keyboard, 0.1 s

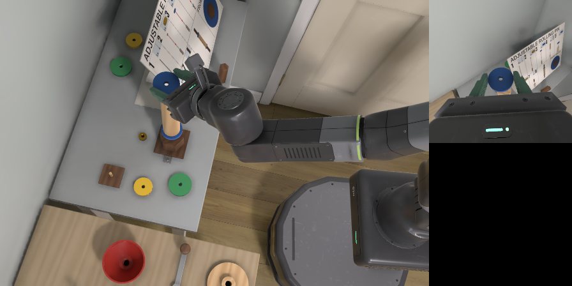R -38 769 417, -57 58 57, 71 0 71, 56. Camera 1132, 8 94 35, 100 -8 0

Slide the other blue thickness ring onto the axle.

> d1 f4 x10
